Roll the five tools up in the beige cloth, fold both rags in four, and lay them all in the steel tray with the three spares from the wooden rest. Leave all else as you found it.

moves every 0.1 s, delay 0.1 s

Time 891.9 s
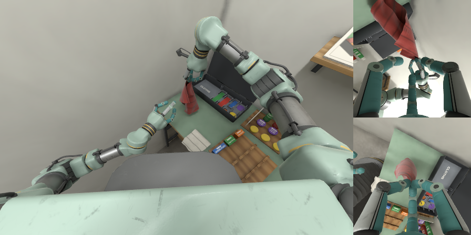C557 R518604378487598516582502557000t500489644i506502642m496504642e576568325 L492619346555503583416503555044t500530647i526485646m474485646e397619266 E497556

hold
hold
hold
hold
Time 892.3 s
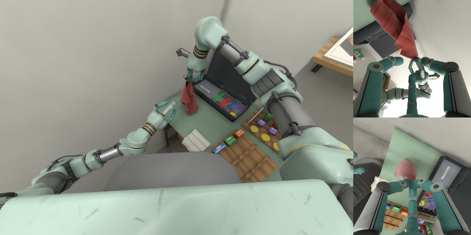C557 R518604378487598516582502557000t500489644i506502642m496504642e576568325 L492619346555503583416503555044t500530647i526485646m474485646e397619266 E497556

hold
hold
hold
hold
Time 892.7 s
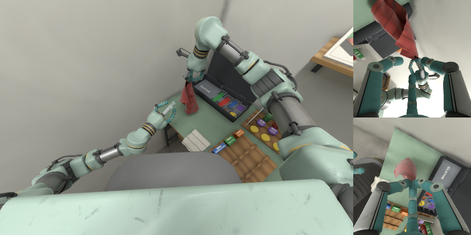C557 R518604378487598516582502557000t500489644i506502642m496504642e576568325 L492619346555503583416503555044t500530647i526485646m474485646e397619266 E497556

hold
R498496500500503500500
R497494502500505500500
R495493504500506500500
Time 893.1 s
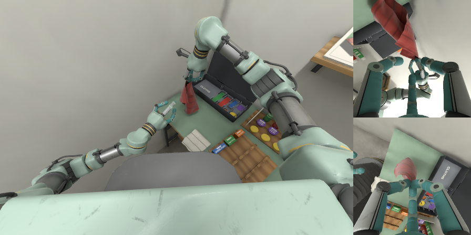C557 R518604378487598516582502557000t500489644i506502642m496504642e576568325 L492619346555503583416503555044t500530647i526485646m474485646e397619266 E497556

R495492504500507500500
R495492505500507500500
R496492505500507500500
R496492504501507500500
